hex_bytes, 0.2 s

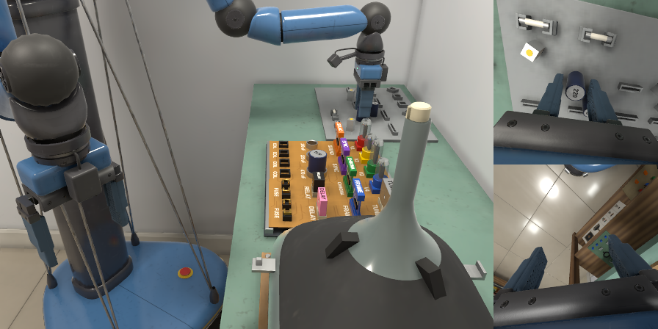R -221 360 438, 0 100 0, 66 0 75, 94. L 293 431 1014, 1 100 0, 6 0 100, 38. Base. Camera 1221, -1 51 86, 100 2 0

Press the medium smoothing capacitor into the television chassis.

8008008008008008000007FC8007FC7F881B800FF7800800800
